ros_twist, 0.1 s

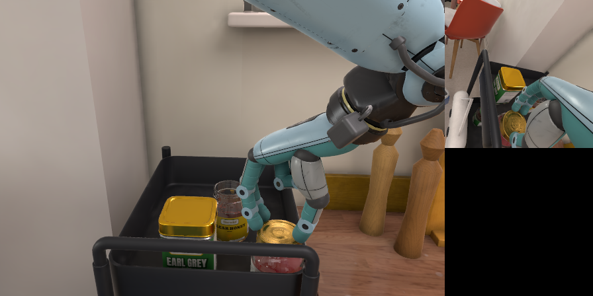R 202 -664 805, 1 1 -100, 97 23 1, 39, tips 11 29 146, 30 82 148, 7 88 149, -12 51 67, -26 49 61. Camera -78 -390 1069, 77 -51 -38, -55 -83 0

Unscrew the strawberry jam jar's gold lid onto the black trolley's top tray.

twist: {linear: {x: -0.023, y: 0.002, z: -0.020}, angular: {x: 0.00, y: 0.00, z: 0.00}}
gripper: {position: 0.023}
thumb: {thumb_x: 0.000, thumb_y: 0.000, thumb_z: 0.000}
index: {index_x: 0.000, index_y: 0.000, index_z: 0.000}
middle: {middle_x: 0.000, middle_y: 0.000, middle_z: 0.000}
ring: {ring_x: 0.000, ring_y: 0.000, ring_z: 0.000}
little: {little_x: 0.000, little_y: 0.000, little_z: 0.000}
